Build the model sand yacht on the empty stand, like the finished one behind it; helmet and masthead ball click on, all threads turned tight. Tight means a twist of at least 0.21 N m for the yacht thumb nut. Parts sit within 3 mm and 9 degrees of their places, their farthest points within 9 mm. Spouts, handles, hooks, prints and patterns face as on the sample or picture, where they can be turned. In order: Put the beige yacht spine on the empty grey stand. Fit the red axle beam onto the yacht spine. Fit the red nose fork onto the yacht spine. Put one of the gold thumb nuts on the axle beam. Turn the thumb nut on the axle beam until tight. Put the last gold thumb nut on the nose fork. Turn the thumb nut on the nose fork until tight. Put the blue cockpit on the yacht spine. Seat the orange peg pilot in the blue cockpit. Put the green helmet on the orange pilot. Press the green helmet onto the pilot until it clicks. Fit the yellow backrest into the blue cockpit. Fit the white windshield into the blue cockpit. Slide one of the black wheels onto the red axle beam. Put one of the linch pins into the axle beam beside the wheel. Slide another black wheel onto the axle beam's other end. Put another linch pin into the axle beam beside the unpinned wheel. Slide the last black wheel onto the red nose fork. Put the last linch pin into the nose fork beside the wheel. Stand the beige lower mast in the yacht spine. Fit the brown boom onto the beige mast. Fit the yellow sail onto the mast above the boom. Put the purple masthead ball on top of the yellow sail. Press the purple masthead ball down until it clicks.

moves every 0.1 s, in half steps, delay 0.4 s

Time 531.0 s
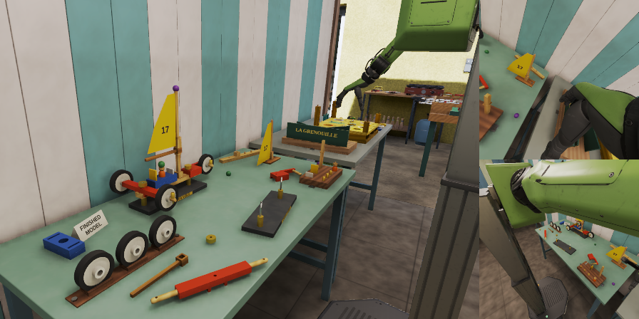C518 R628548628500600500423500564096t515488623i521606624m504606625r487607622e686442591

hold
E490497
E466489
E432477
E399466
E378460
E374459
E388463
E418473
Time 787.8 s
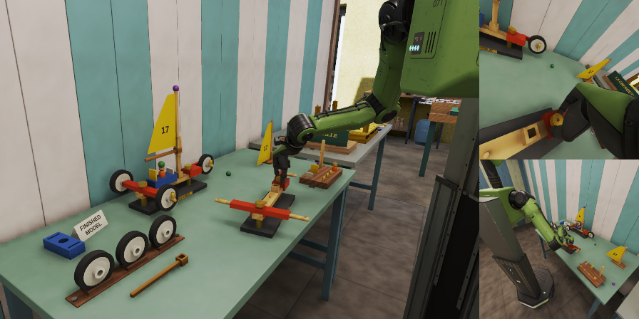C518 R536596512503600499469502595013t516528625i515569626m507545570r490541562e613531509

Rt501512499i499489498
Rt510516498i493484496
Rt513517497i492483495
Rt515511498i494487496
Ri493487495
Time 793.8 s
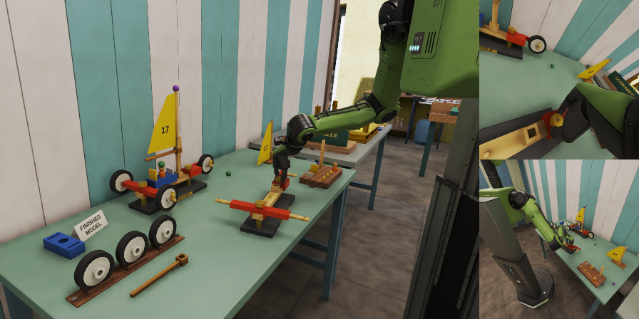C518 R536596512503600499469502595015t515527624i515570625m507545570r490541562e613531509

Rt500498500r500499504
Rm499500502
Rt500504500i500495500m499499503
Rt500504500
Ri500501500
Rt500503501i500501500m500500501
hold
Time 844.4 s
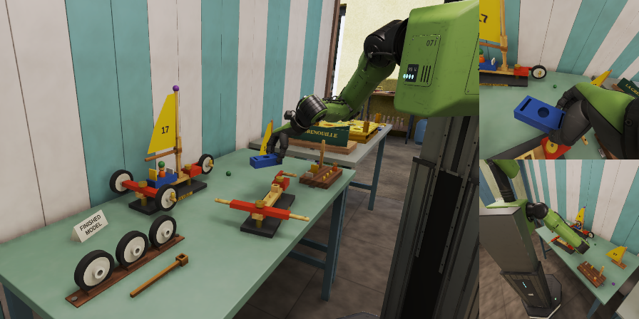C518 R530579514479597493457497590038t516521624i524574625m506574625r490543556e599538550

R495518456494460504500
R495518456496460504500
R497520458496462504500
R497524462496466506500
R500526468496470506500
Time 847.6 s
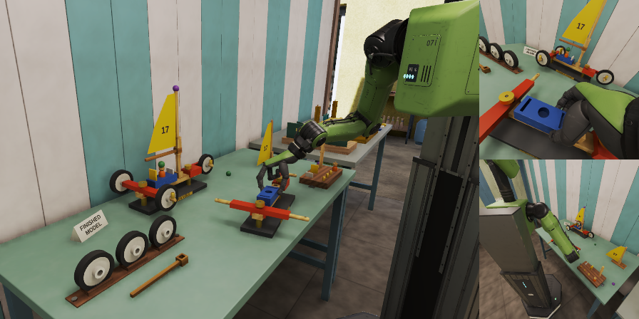C518 R526598489489595472408501538038t515521624i524574625m506574625r490543556e614549538

hold
hold
R500500500500500500500
hold
hold
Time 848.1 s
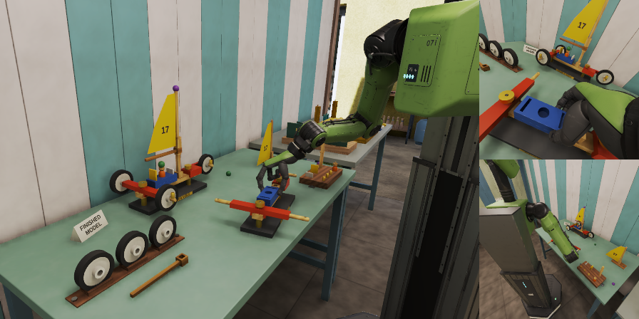C518 R526599489490596474408501538038t515521624i524574625m506574625r490543556e614550537

hold
Rt502522495i499489498m500489497
Rt501509498i500495499m500495499
Rt500499500i500501500m500501500
Rt500498500i500502500m500502500
Rt500497500i500503500m500503500
Rt500497500i500504500m500504500
Rt500491500i500508500m500508500r500499504
Ri500506500m500506500r500497506
Rt500495500r500497507
Rr500499506
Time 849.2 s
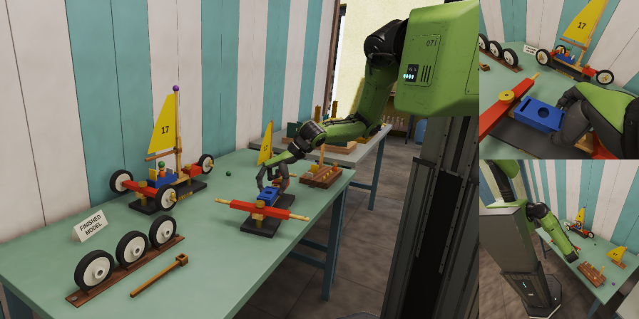C518 R526599489490596474408501538045t515518624i524577625m506577626r490543556e614550537

Rr500500504
hold
Rr500500501
Rr500500501
hold
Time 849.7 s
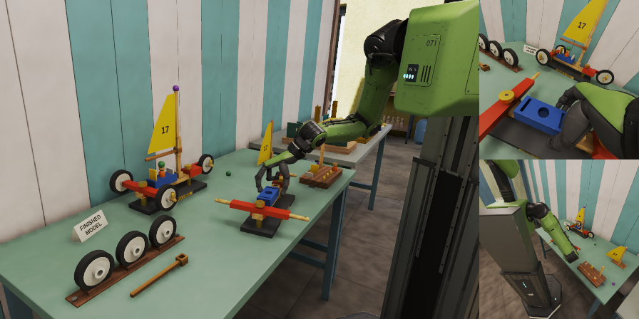C518 R526599489490596474408501538059t515510624i524583625m506584626r490540564e614550537

hold
R500486500500502500500
R502468500
R502448500502504502500
R502438500502506504500
R500444500502506504500
R500458498502504502500
R500476498
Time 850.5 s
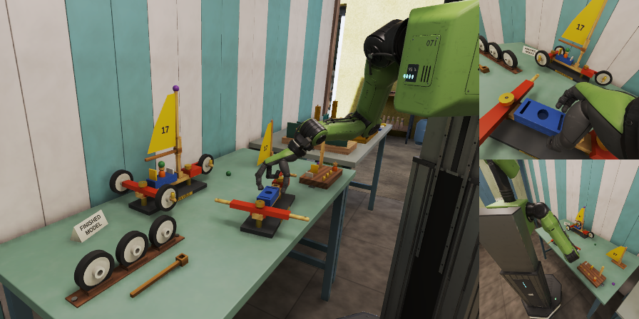C518 R526596489490596474408501539059t515510624i524583625m506584626r490540566e613549539

R500490500500502500500
hold
R500500500
hold
Rt500499500i499502500m500497499
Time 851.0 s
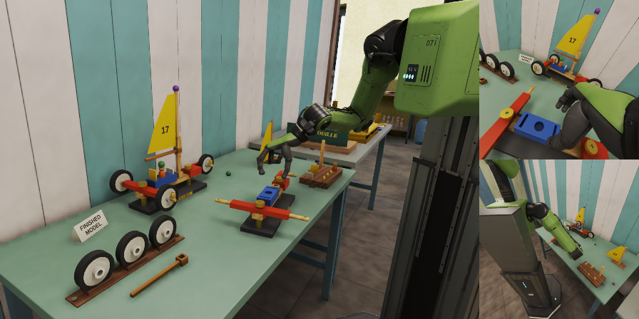C518 R526583489486596476410498543059t515510624i524583625m506584626r490540566e608546543

Rt500493501i497509501m499483492
Rt500485500i494517500m499467475
Rt501481499i494518498m500466459
Rt500485498i494512497m501479460
Ri498506498m501493475
Ri498502499
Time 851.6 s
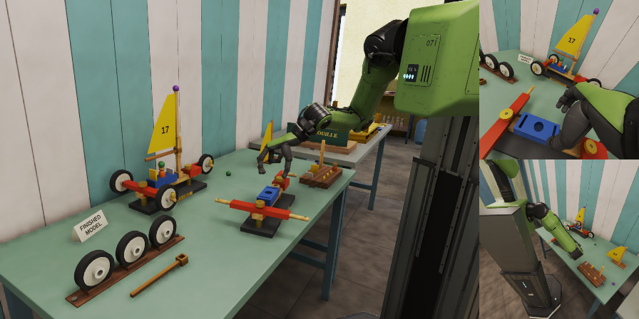C518 R526583489486596476410498543060t515508625i523587626m506578623r490540566e608546543

Rt500499500m500500497
hold
hold
hold
hold
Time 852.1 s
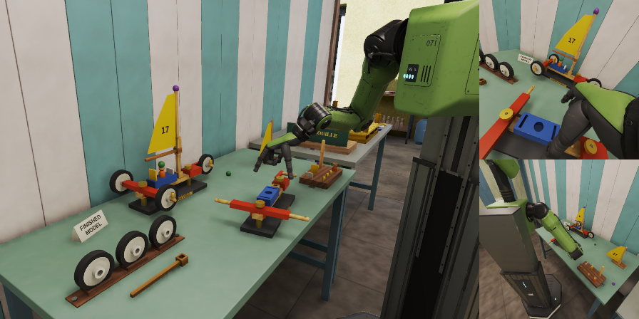C518 R526583489486596476410498543072t515488623i516606624m506544576r490540566e608546543

hold
B500500496
B500500488
B500500477
R502500500 B500500467
R502500502 B500500458
B500500449
B500500441
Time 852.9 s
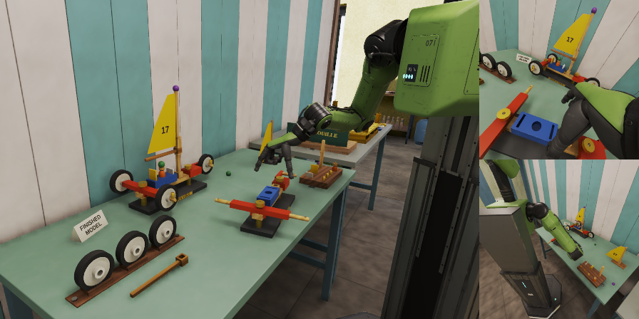C518 R527583491486596476411498545072t515488623i515605623m506544575r490540566e609546543

B500500435
B500500430
B500500425
B500500421
B500500418
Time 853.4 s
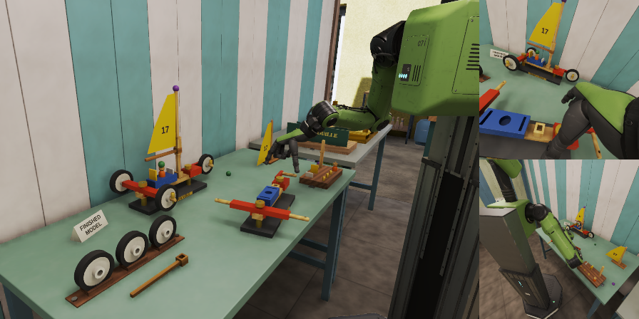C518 R536583509482596479420498560072t515488623i515605623m506544575r490540566e625546546

B500500417
B500500416
B500500417
B500500419
B500500424
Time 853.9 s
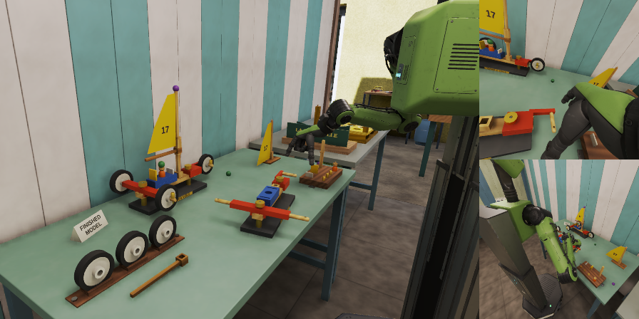C518 R557583533477596485441498580072t515488623i515605623m506544575r490540566e651546543

B500500428
B500500434
B500500440
B500500447
B500500455
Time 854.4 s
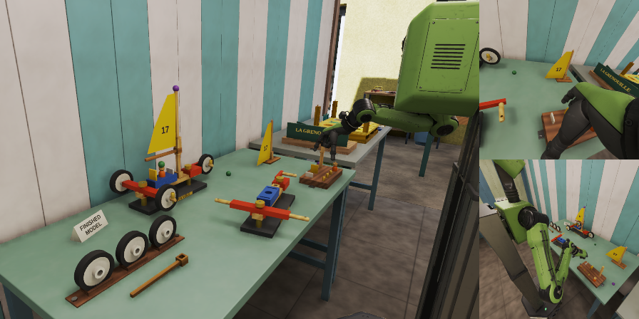C518 R584583550473596492467498594072t515488623i515605623m506544575r490540566e678546533

B500500464
B500500474
B500500484
R497500501
hold
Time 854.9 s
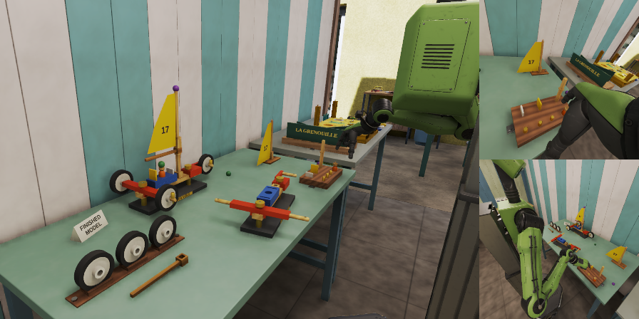C518 R605583557472596498486498599072t515488623i515605623m506544575r490540566e695546521

R498500499
hold
hold
hold
hold
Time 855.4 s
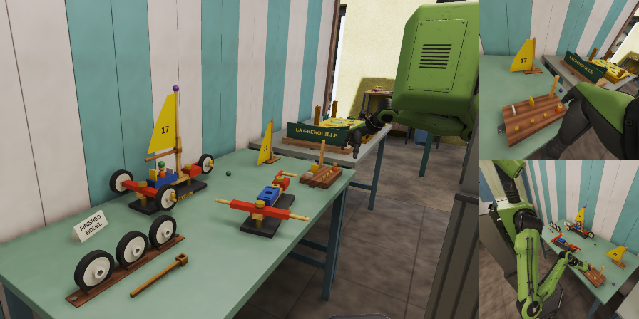C518 R609583558472596499490498599072t515488623i515605623m506544575r490540566e698546517

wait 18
R498502515502502497500t500510502i500485502
R498506534503504490500t500514501i500481502
R496510554505506484500t500514501i500484501
R494512566504508481500i500488500
R490512580504510477500i500488500
R489514586501510475500t500503498i500495500
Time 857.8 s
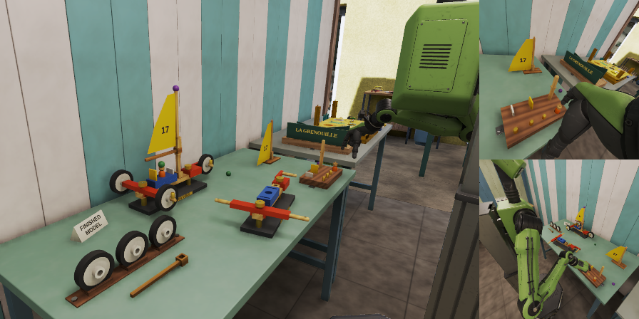C518 R609584560474597500491497600064t515492624i515597625m506544575r490540566e697547517

R486518578497506477500t500509499i500495500
R489522561494504483500t500511500i500497500
R495524536496502491500t500506500i500499500
R500524516498500496500t501505500i501492499m500500499r500500499
R501514505t500501500i500499500r499500500
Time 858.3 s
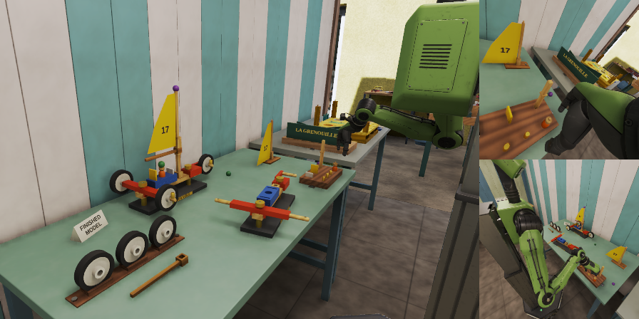C518 R608588580493600503498497600041t515505624i515579625m506544575r490540566e681555524

Rt500504500r500500501
R502500501t500508499i500495499r500500499
Rt500503500i500501500m500500501r501500500
R501502498500498500500
R500510500500496500500r500500501
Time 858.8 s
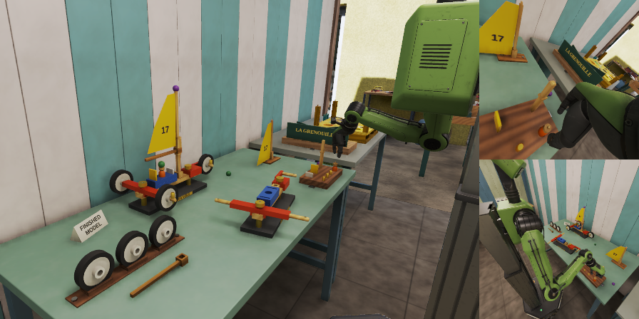C518 R607593586500600500498500600029t515515624i515574625m506544574r490540566e672558527

R500524500500492500500
R500538500500488500500
R502548501500486500500
R502552501500484500500
R501552498500486500500
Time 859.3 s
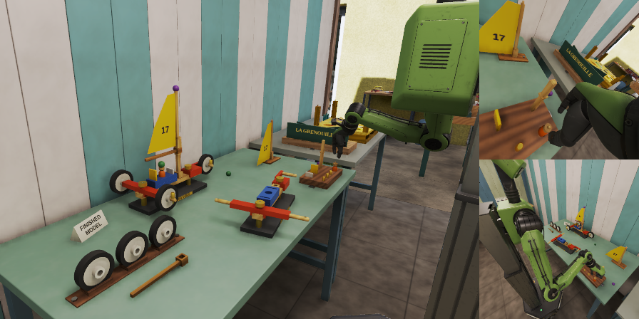C518 R607595587500600500496500600026t515519624i515575625m506544575r490540566e673558527

R499540497500490500500
R500528500500492500500
R500514500
hold
hold
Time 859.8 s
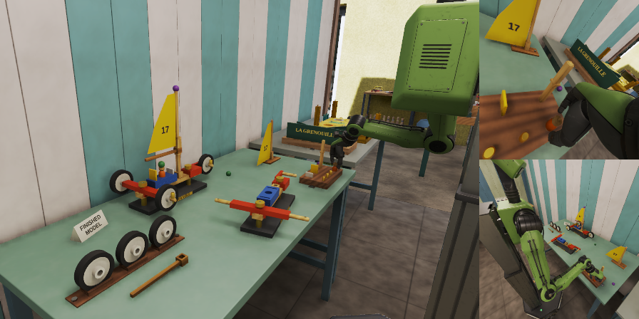C518 R607607586500600500484500599026t515518624i515575625m506544575r490540566e674559522

hold
Rt500506500i500496500
R497500501
Ri500495500
Rt500504500i500496500
Rt500504500i500496500
Rt500504500i500496500
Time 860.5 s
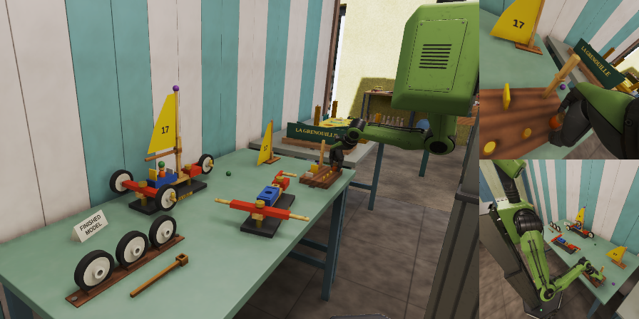C518 R607610586500600500481500598025t515519624i515575625m506544575r490540566e674559521

Rt500504500i500495500
Rt500504500i500495500
Rt500504500i500495500
Rt500504500i500495500
Rt500502499i500498499
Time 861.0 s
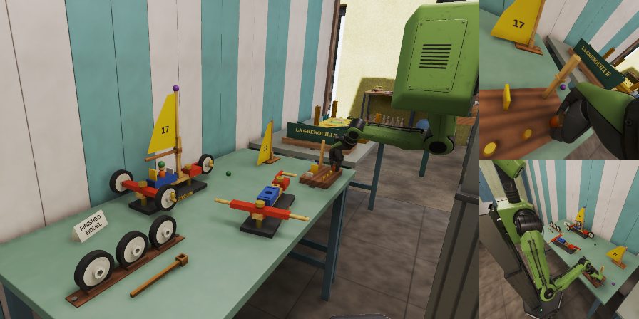C518 R607610587500600500481500598014t515527624i516568625m506544575r490540566e674560521

Rt500506498i500494498m500500498r500500498
Rt501511496i501489496m500500497r500500497
Rt501513496i502488496r500500497
Rm500500497r500500497
Rm500500497r500500497
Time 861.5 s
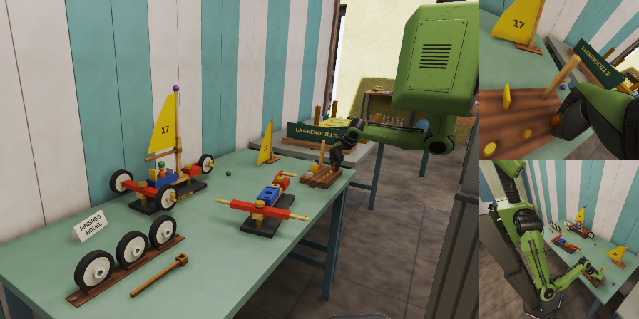C518 R607610587500600500481500598009t515530625i516564626m506544575r490540566e674560521

Rm500500497r500500497
Rm500500497r500500497
R500498500
R500490500500502500500m500500497r500501497
R500480500500504500500
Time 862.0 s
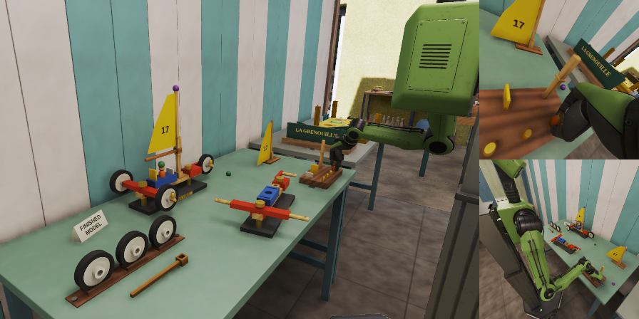C518 R607610587500600500481500598007t515531624i516562625m506544570r490540562e674560521

R498476499500506500500m500500497
R500476500500506500500m500500497r500501499
R498476499501504498500
R498474496501504498500
R494466483501500498500m500501499r500501499
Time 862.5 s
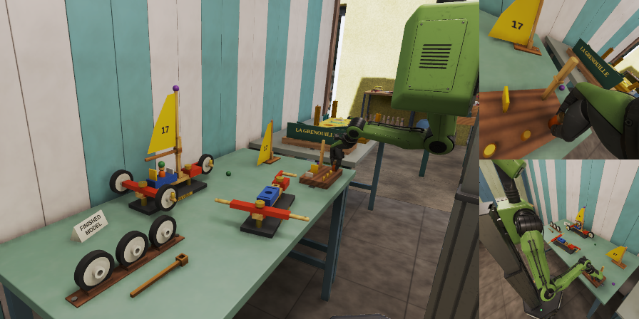C518 R607608587500600500483500598007t515531624i516562625m506544566r490541557e674559522

R490460466499494497500
R485460440498484499500
R481462419498478499500
R483464406496472500500
R484466405496470500500
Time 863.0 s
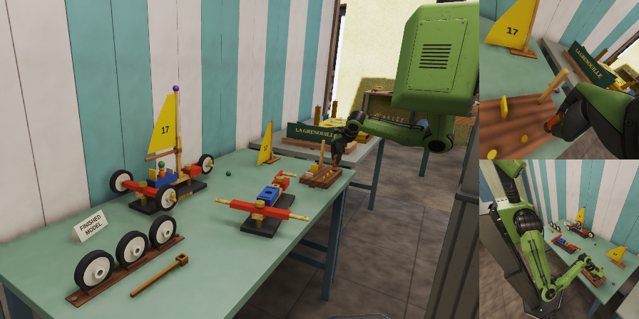C518 R606601585501600500486500599007t515531624i516562625m506545563r490542556e674559523

R489470412497472501500
R492474423496476502500
R495480441498482503500
R496486460499488502500
R496494479
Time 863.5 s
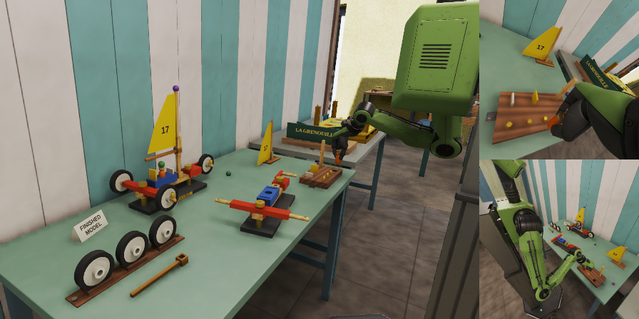C518 R602590565502600499466502594008t515531624i516562625m506545563r490543556e676561513

R498500492
hold
R500500500500500500500
hold
B499500506
